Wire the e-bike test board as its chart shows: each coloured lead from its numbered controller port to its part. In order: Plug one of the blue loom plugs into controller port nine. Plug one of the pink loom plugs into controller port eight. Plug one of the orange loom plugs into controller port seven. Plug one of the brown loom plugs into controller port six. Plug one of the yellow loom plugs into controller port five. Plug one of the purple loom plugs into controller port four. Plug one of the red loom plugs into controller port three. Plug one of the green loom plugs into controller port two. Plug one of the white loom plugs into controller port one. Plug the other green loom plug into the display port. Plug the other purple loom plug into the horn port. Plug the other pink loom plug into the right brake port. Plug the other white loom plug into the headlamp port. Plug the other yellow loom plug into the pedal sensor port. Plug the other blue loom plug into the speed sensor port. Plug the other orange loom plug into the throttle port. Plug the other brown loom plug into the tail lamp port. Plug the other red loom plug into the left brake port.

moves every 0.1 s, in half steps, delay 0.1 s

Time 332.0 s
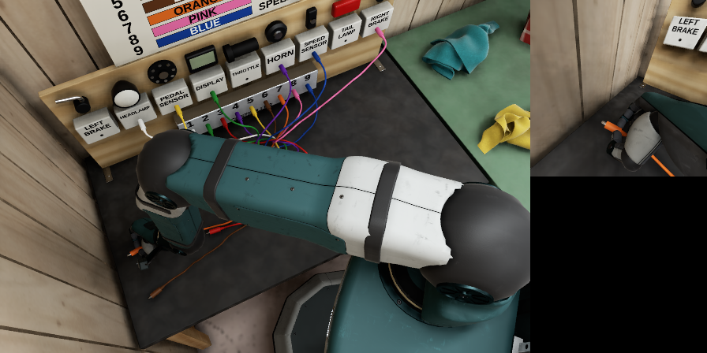C564 R414742318461587469441502581000t518536605i518557607m506544565e471611307

R500500500
R502494502m500501499
R509472511498504500500
R518444520494510498500
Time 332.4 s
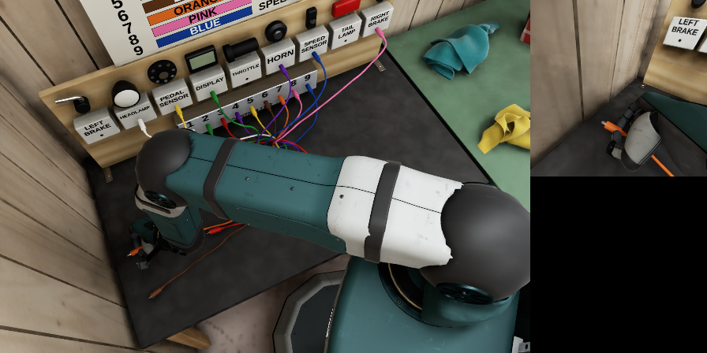C564 R414741318461587469442502581000t518536605i518557607m506544563e471611307

R526420528490514497500
R530406532490518497500t501508496i502490494
R531400535490518497500t501510495i502489493
R533400537488518495500t501512494i503487492
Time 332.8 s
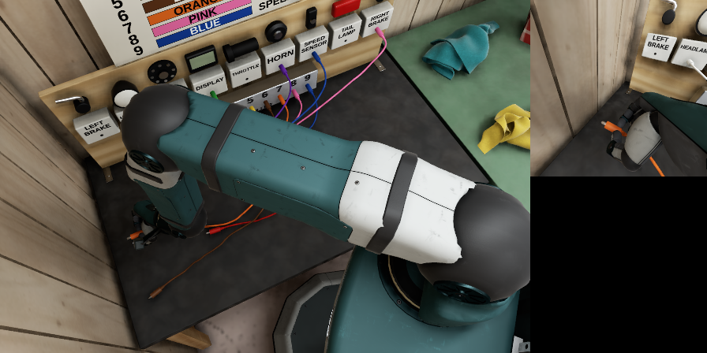C564 R420724324458585468451508587000t518535605i519557607m506545563e471595311

R535402539488520495500t501514492i503485490
R541406543486524495500t502516491i504484489
R546420550484528495500t503517490i504483488
R552434556484532495500t503518490i504482488
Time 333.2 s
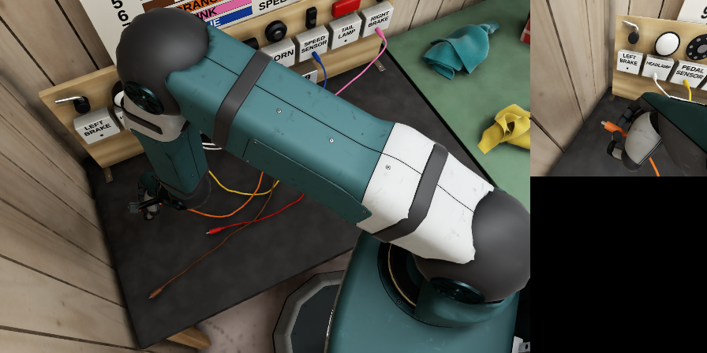C564 R428704332456584468466517592000t518536605i519557607m506545563e478573315

R555452559484532497500
R557466561484534497500
R557478561484534497500
R555486561484534497500t502517491i504483489
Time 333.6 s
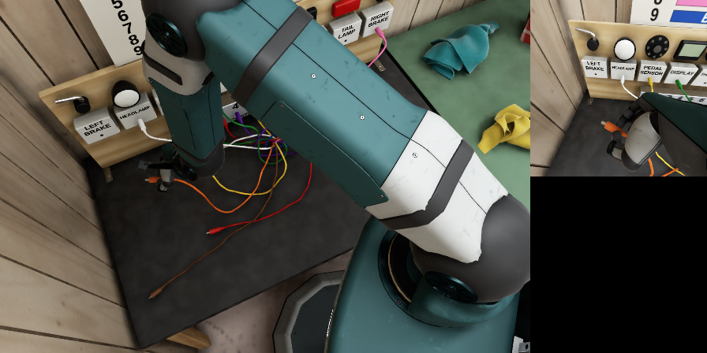C564 R439695344450581469489529595000t518536606i519556608m506545563e487561320

R555494561484534497500t502515492i503485490
R555496561484536497500t502513493i503486491m500501499
R557496561484536497500t502511495i503488492
R557496561486534497500t502512494
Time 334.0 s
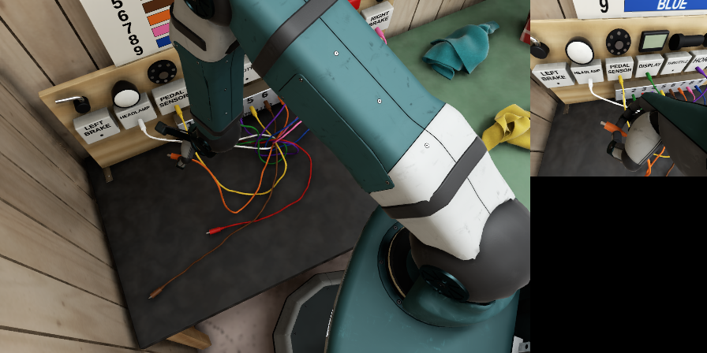C564 R448693355445579473510538592000t518536606i519556608m506545563e494557327

R557496561486534499500t502511495
R555496559486536499500t501509496i502490493
R555498559486536499500t501508497i502491494
R557498559486536499500
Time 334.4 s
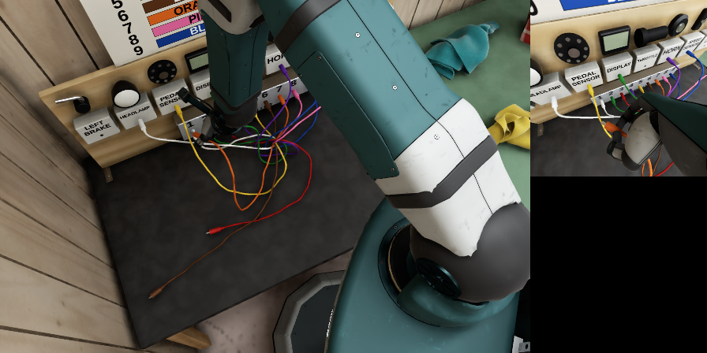C564 R461692368439576481535549580001t518535606i518556608m506546562e501556333

R559498559486536499500
R557498559486536499500
R557498561486534499500m500499501
R557500559486534499500t501509496i502490494
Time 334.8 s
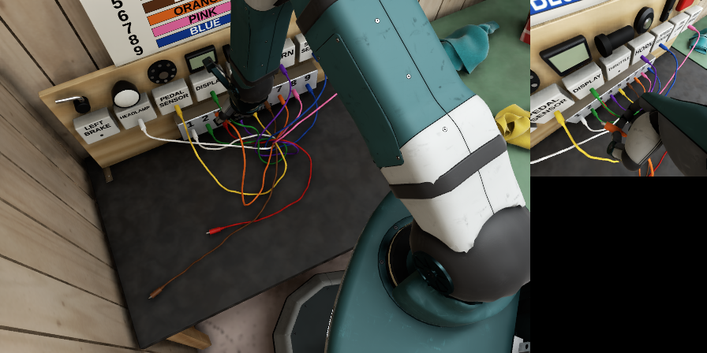C564 R472692380435575489554556563001t517535606i519556608m506546562e509555338

R559504559488536499500t501508496i502491494
R557512561488536499500t502510495i503489493
R551524562488534499500t502512494i503488491
R543534566490530499500t502514493i503486490
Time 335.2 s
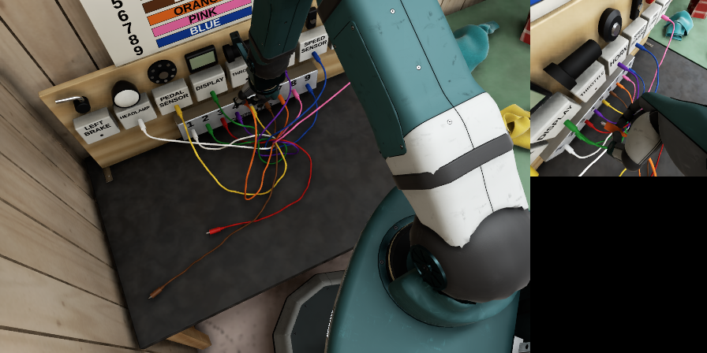C564 R483694393434575499568561541000t518535606i519556608m506545563e516557344

R525538562492522499500t502516492i503484489
R505538557496512500500t503518490i504483487
R494530544i504482487
R492520529500502500500
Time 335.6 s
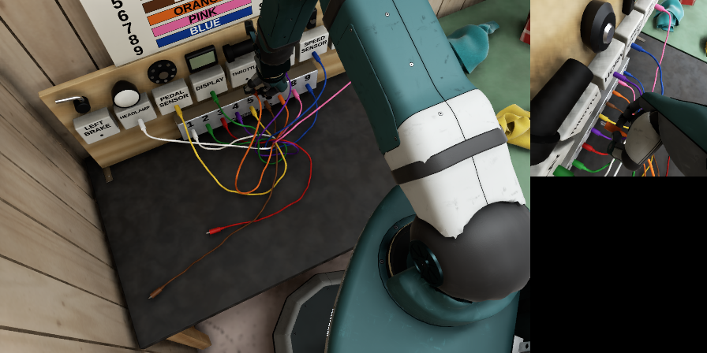C564 R487702405434575504573562529000t518536606i519556608m506545563e519567350

R495510516
Rt502515492i503485489m500501499
Rt502510495i503488492
Rt502507497i502491494
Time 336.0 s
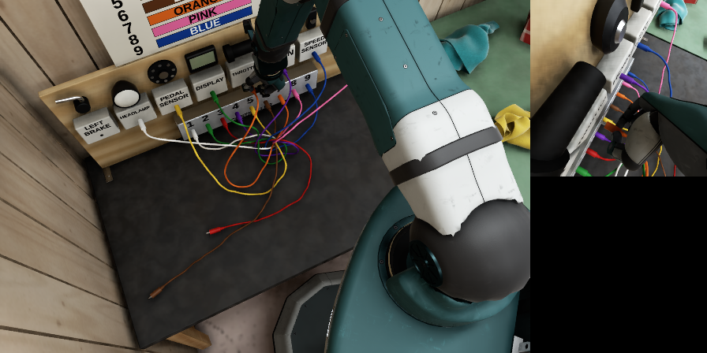C564 R486704408434575504573562528000t518535606i519556608m506545562e518571352

hold
Rt501508497
hold
hold
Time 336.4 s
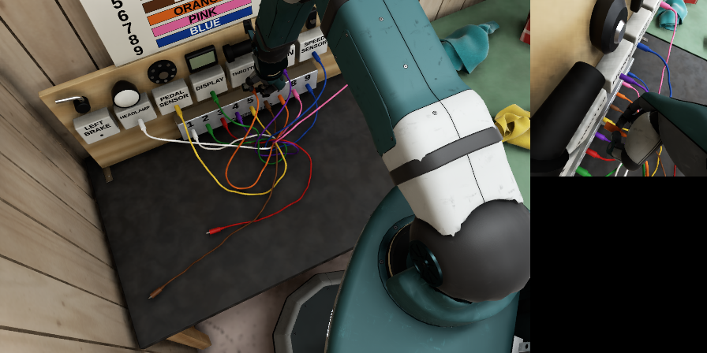C564 R486704408434575504573562528001t518535606i519556608m506546562e518571352

hold
hold
hold
hold
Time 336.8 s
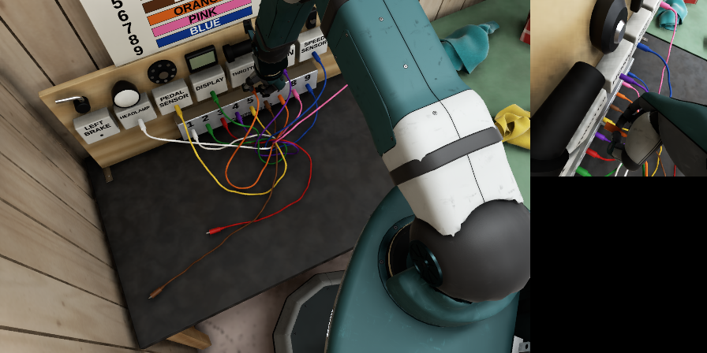C564 R486703408434575504573562528001t518535606i519556608m506546562e518571352

hold
R500500502
R500498506
R499498510500502500500
R499500512
R497500510
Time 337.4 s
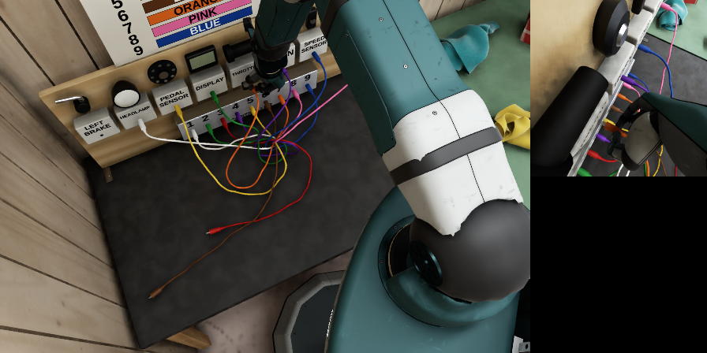C564 R486703409434575505573562528001t518535606i519556608m506546562e518572352

R496504506
R498508502
R500510502502500500500
R500508502
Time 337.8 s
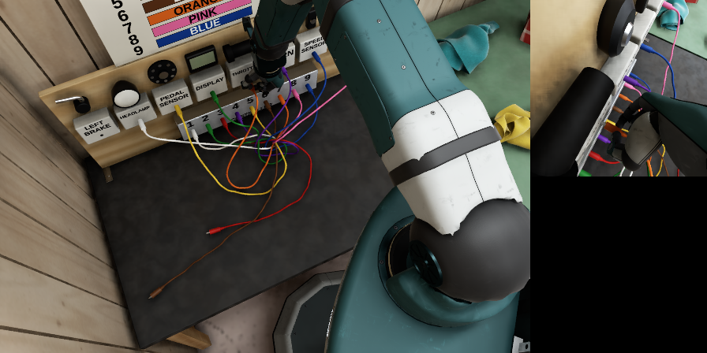C564 R485704410434575505573562528001t517535606i519556608m506546562e518573353

R498504502
R498500504500498500500t503510496i502489493m500499501
R497496508502498500500t503512494i502487491
R497494508502498500500t504514493i503486490
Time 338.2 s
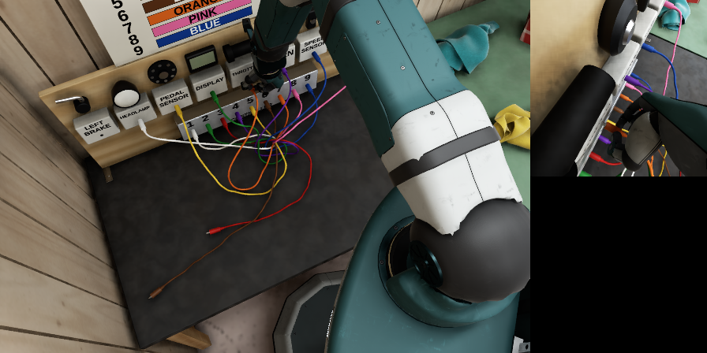C564 R485705411434575505573562529001t517535607i519556608m506545562e518574353

R497494508502498500500t504516492i504484489
Rt504518490i504483487
Ri504482487
hold
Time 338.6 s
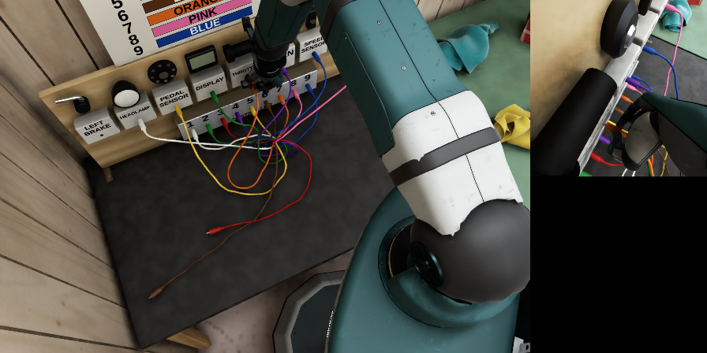C564 R485704411434575505572562530000t517535606i519556608m506545563e518574353

hold
hold
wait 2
R495500508
R493500511
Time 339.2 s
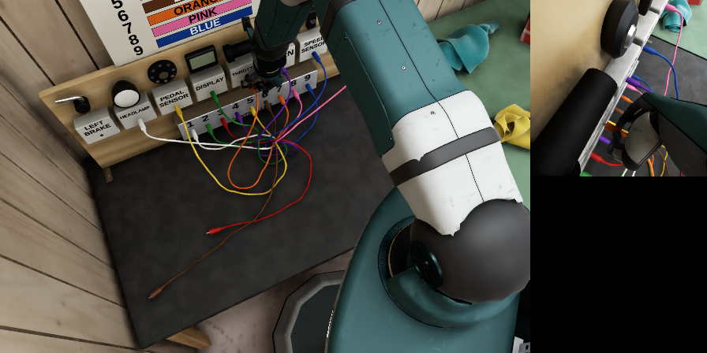C564 R485704411434575505572562530000t517535606i519556608m506545563e518574353

R493498515
R493498517
R490498519
R490498521
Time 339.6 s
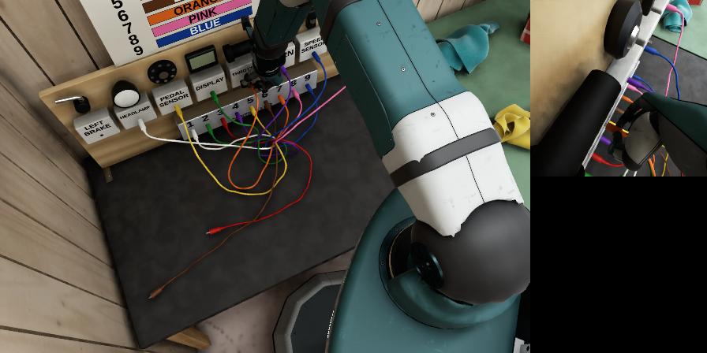C564 R485704412434575505572562530000t516536606i519556608m506545563e518575353

hold
Rt504519488i504483488
hold
hold
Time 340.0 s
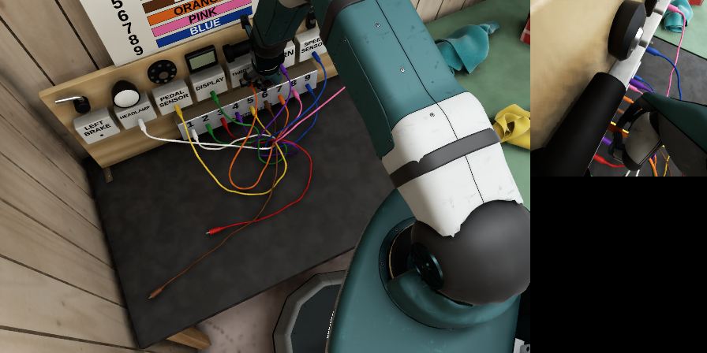C564 R484704413434575505572562530000t516536606i519556608m506545563e518575353

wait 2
R495498508
R498498504
hold
Rt503514492i503486491
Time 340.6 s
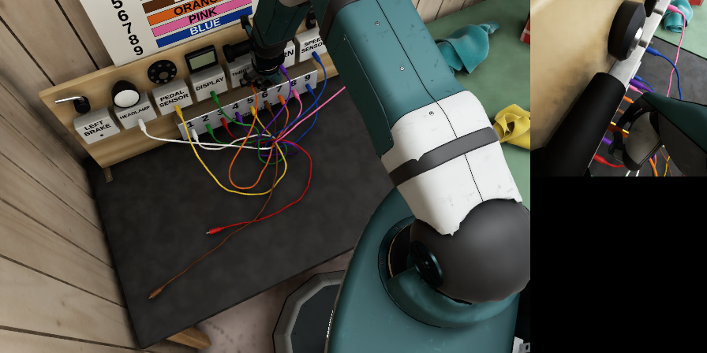C564 R484704413434575505572562530000t516536606i519556608m506545563e518575353

Rt501505498i501495498
Rt500499500i500501500
Rt500497500i500503500
R496500504t500495500i499505499
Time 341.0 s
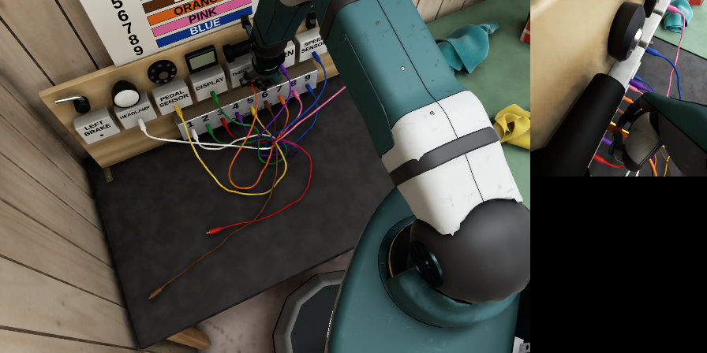C564 R484704413433574506572562530001t516535606i518557608m506545563e518575353

Rt501492500i499510499m500499505
Rm500498507
Rt501497500i499505500m500499509
R502498498t501500500
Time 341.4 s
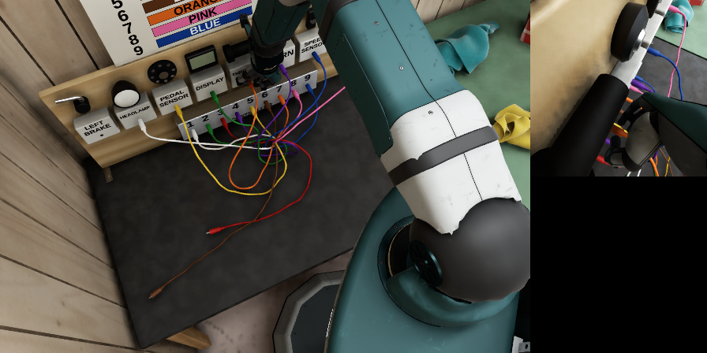C564 R484704414433574505572562531013t516527606i517567607m506543568e518575353

R515486491500502500500i500499500m500501504
R530468480500504500500
R539450459m500500502
R537446437500498500500
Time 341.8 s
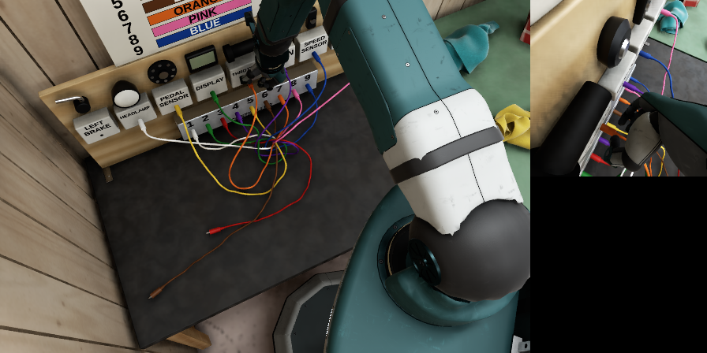C564 R488700411434574507573562529012t517528606i517566607m506544573e519571352

R515456419504486498500
R489472411508474499500
R469488413512468499500
R460498421512466499500
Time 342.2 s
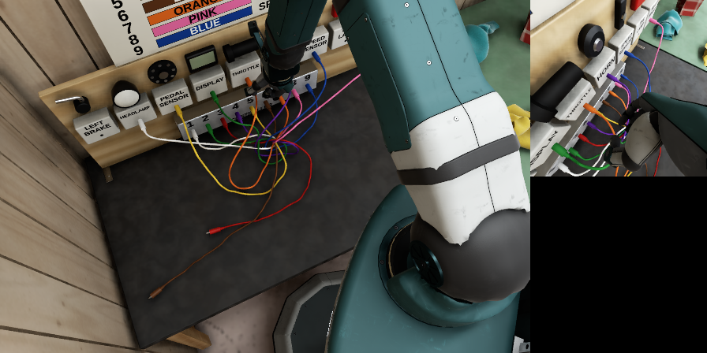C564 R490692394434575502569560541012t517528606i517566607m506543574e521557346

R456504424512464499500
R456504428512464499500
R456506428512464499500
R456506428512464499500
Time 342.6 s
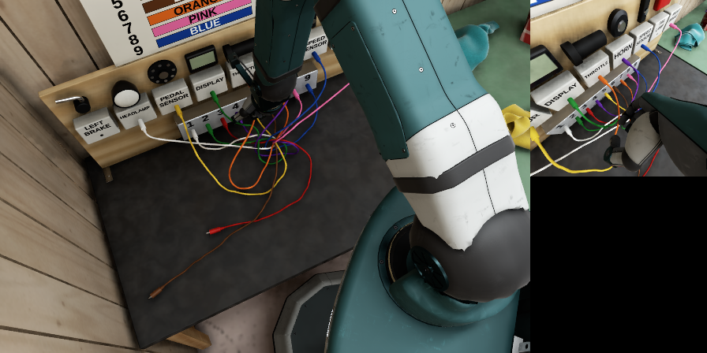C564 R482692380435575494558555560012t517528606i517566607m506543574e514554341

R456506428512464499500
R455506430512464499500
R457506430512466499500
R457506430512466501500
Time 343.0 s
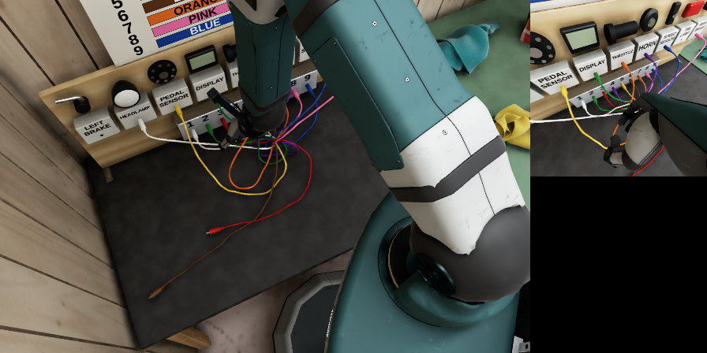C564 R473694364439577483538548579012t517528606i517566607m506543574e507554336

R457504430512464501500
R459504431512464501500
R459506431512466501500
R459506433512466501500
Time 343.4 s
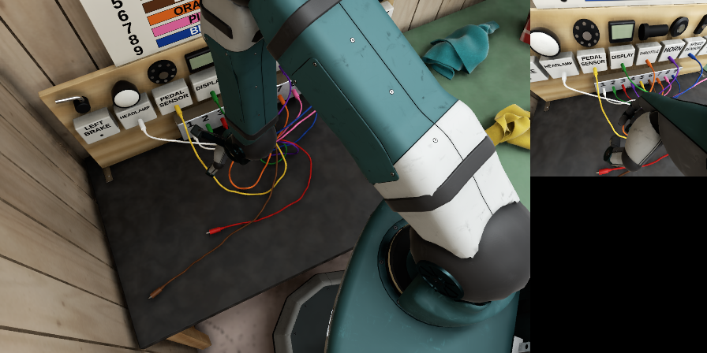C564 R465695350445579475516540590012t517528606i517566607m506543574e499555331

R459506433514464501500
R459504433514464501500
R459504431514464503500
R459504433514466503500
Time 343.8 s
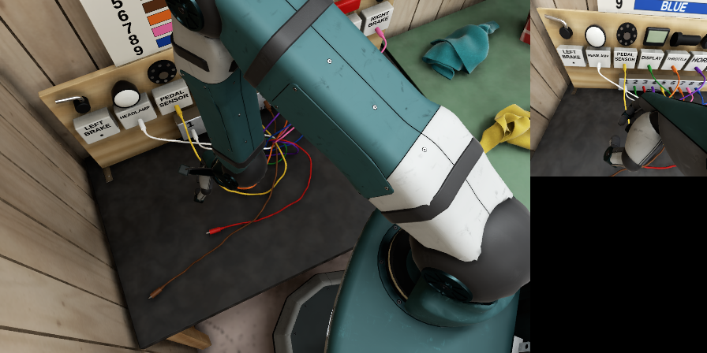C564 R457696336452582470492531595012t517528606i517566607m506543574e491558324

R459506433512466503500
R459504431514466503500
R461504431514464503500
R461506431514464503500
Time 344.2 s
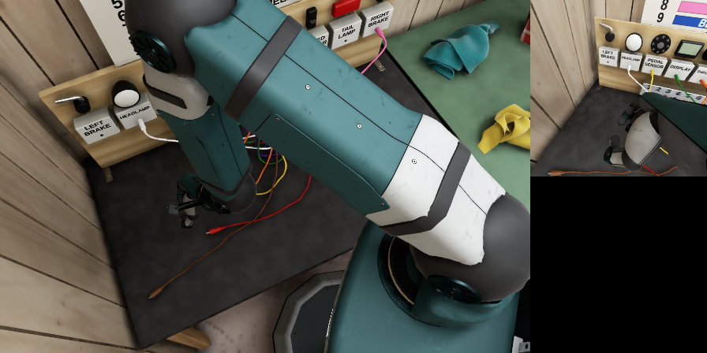C564 R450697323458584467468521592012t517528606i517566607m506543574e484560316

R459506431514466503500
R459506431514466505500
R462514429514466505500
R462524429514466505500
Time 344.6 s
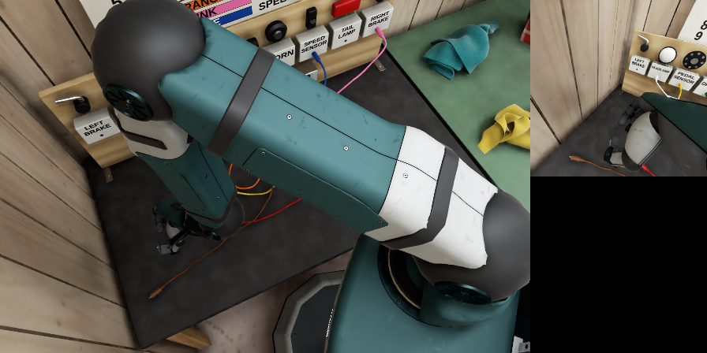C564 R442699309465587466445510583012t517528606i517566607m506543574e478563306

R463544435513470507500
R468564443512474505500
R477582462508482503500
R486588479504490502500
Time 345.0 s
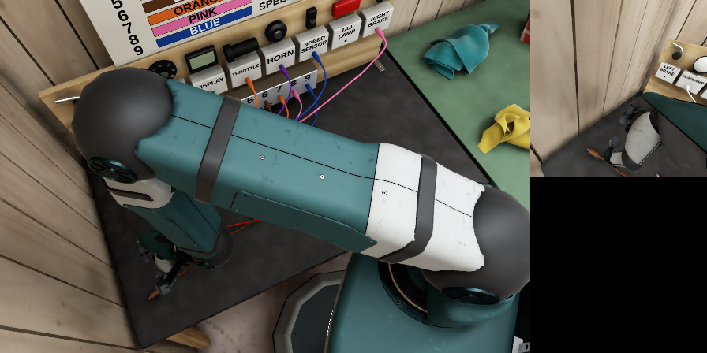C564 R435709297469589467429501570012t517528606i517566607m506543574e471573298

R493592491
R496590498
R498590500
R498586502
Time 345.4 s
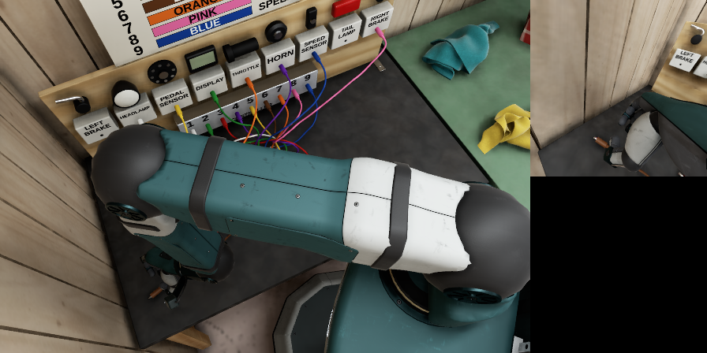C564 R433726295469589467427500569012t517528606i517566607m506543574e467593296

R500568502
R500546502
R500522502
hold
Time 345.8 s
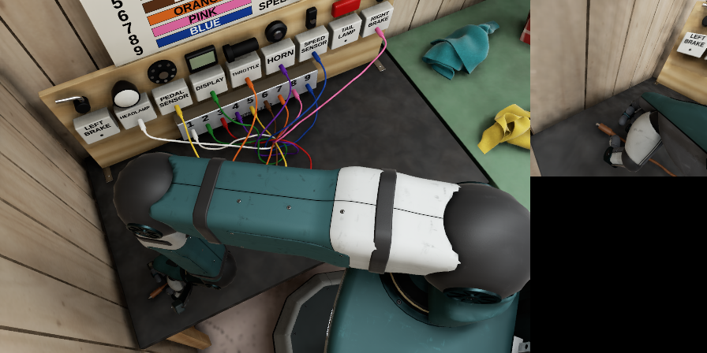C564 R432741295469589467427500569012t517528606i517566607m506543574e467607296

hold
hold
R488510499
R474520496500498500500
R474528496
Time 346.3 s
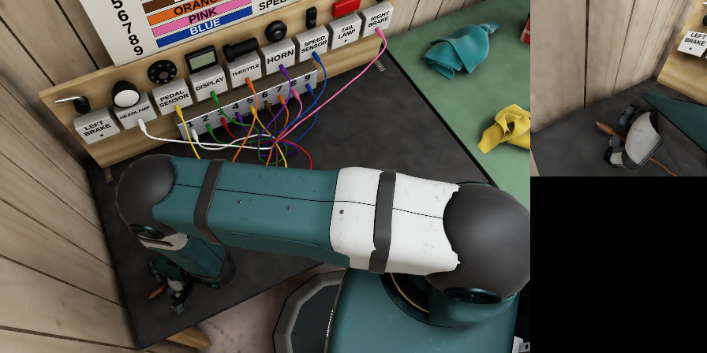C564 R432742295469589467427500569012t517528606i517566607m506543574e467609296

R482528499
R492524499
R498518500
R500510500
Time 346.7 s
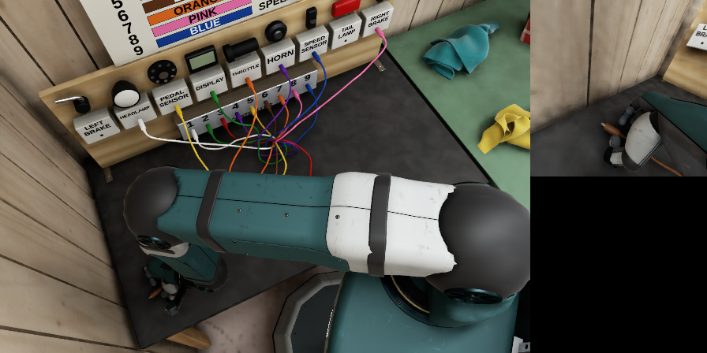C564 R428747294470589467426500568012t517528606i517566607m506543574e468614295

hold
hold
Rt500504500i500495500
hold
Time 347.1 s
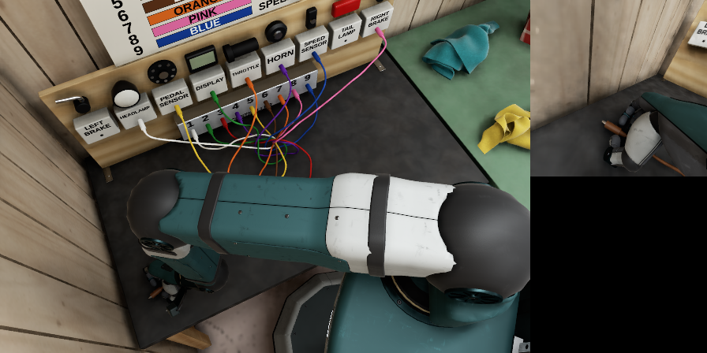C564 R428749294469589467426500568012t517528606i517566607m506543574e468616295

R500502500
Rt500503500i500495500
R500502500
R500502500500500500500t500498501i501496501
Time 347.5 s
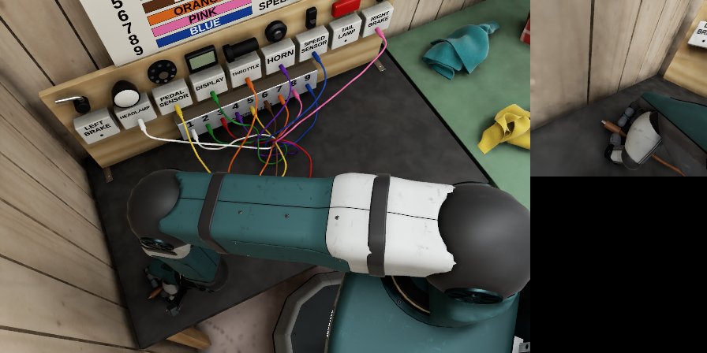C564 R428749294469589467426500568006t518531606i518562607m506543574e468616295

Rt500496500i501496500
Ri501495500
Ri500495500
Ri500495500
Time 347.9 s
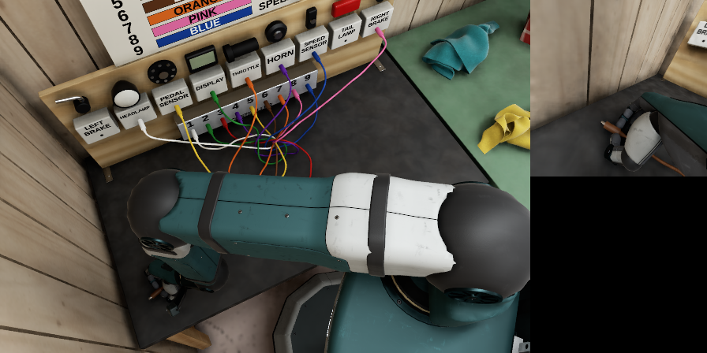C564 R428749294469589467426500568005t518530606i519556608m506543574e468616295

Rt500503499i500498498m500500499
Rt501512496i502492494m500500497
Rt502519492i503487490
Rm500500497
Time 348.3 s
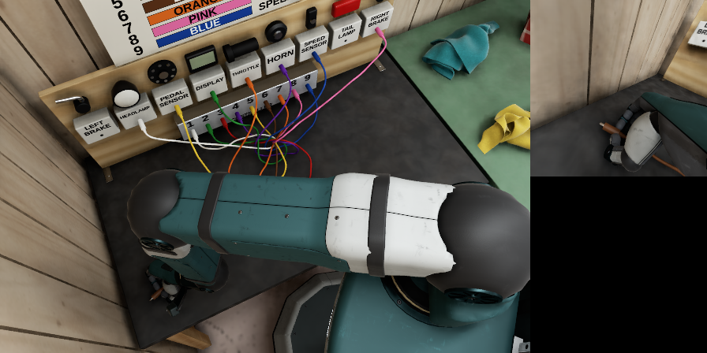C564 R428749294469589467426500568002t518531605i519554607m507543573e468616295

Ri502485489m500500497
R498498502t501515491i503483488m500500497
R498492502m500500497
R500484500t501513492i503484489m500500497
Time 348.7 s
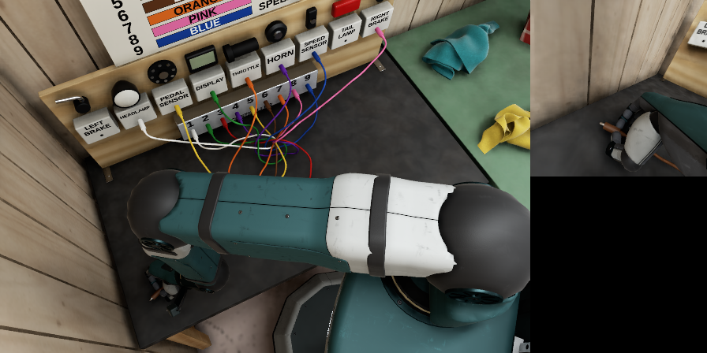C564 R428749294469589467426500568000t518534606i519555608m507543569e468615295

R500474500t501509494i502488491m500500497
R500466500t501505497i502491494m500500497
R500472500t500504497i501492494m500500497
R500486500
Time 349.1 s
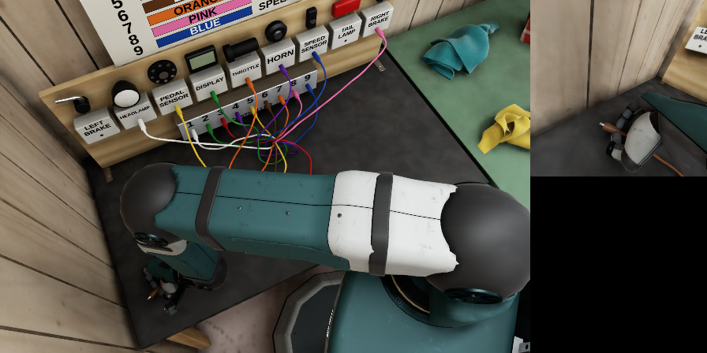C564 R428745294469589467427500568000t518534606i520555608m507543566e467611295

Rm500501498
hold
hold
R515478515498506500500
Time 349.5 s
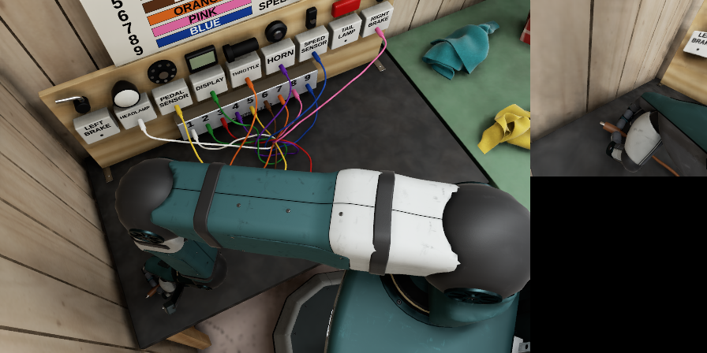C564 R428742294469589467427500568001t518534606i519555608m507544563e467609295

R531456533496512498500
R544436548494518496500
R552430554494520496500t500506496i502490494m500501500
R556426557494522496500t501508495i503488493
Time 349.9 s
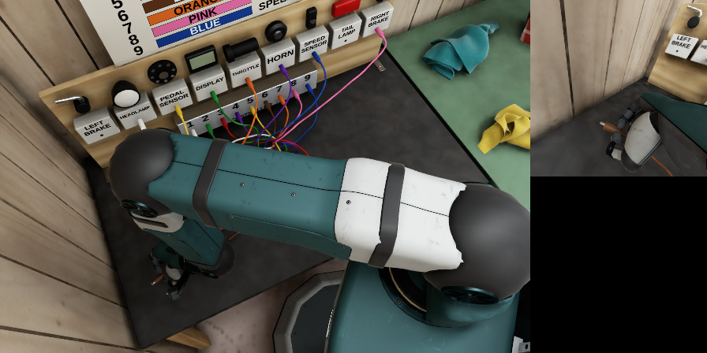C564 R434733302468589467433503575001t518534606i519555608m507544563e468600300

R557424559494524496500t501510494i503487491
R557424561492524495500t501512493i503485490
R557426561492526495500t501513491i504483488
R561432565492528495500t501514491i504483487
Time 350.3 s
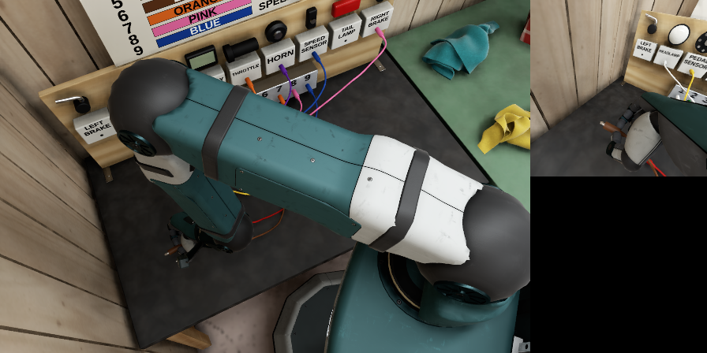C564 R446717314465588469447509585001t518534606i519555608m507545563e472584310

R565440567492530495500t502518489i504479486
R570450572490532495500t502517490
R572460576490534495500
R574472578490536495500
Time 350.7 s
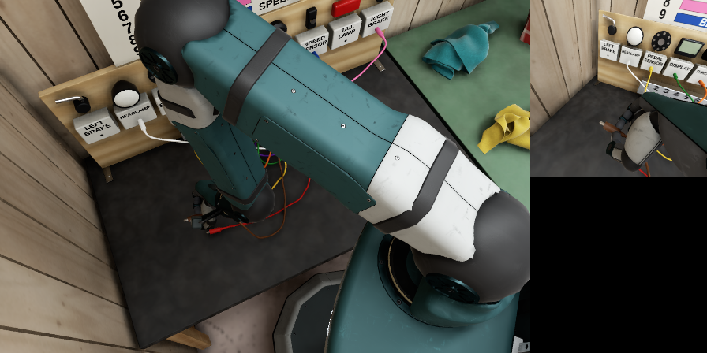C564 R458706325461588472465514592001t518534606i519555609m507545563e482570321

R574480578490536495500
R576486578490538497500
R576490578492538497500
R576492578492536497500
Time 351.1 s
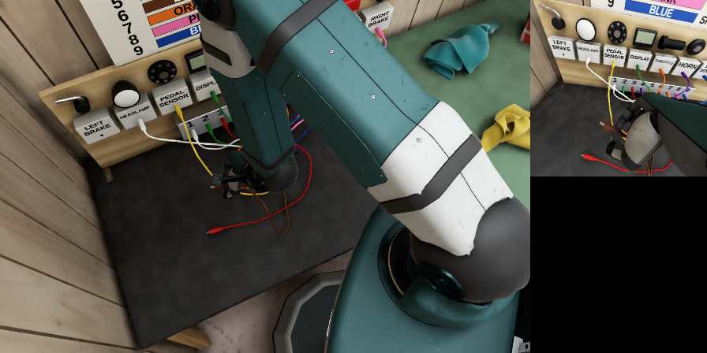C564 R474701343456587477494523597001t518534607i519555609m507545563e495563332

R576492578490536497500
R576490578490538497500
R578490578490538499500
R580490581492538499500
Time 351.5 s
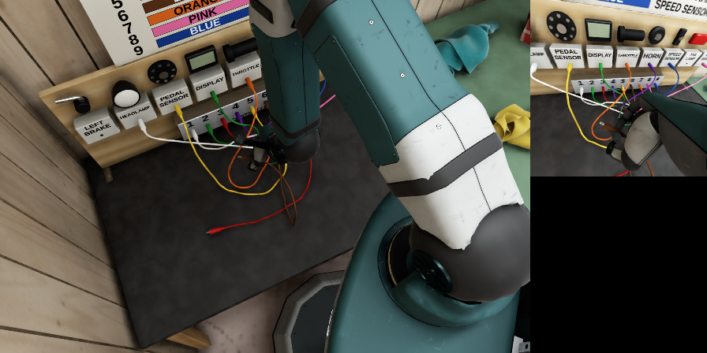C564 R489699358452586483520529593001t518534607i519555609m507545563e508559341

R582490583492536499500
R582490583490536499500
R582490583490536499500
R584490583490534499500
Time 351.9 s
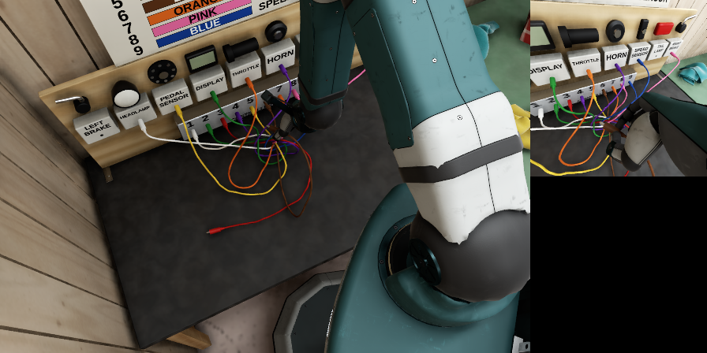C564 R505697375448585491543536583001t518534607i519554609m507545563e523556346

R584490581492532501500
R584490581492532501500
R584490581492532501500
R584488583490530501500
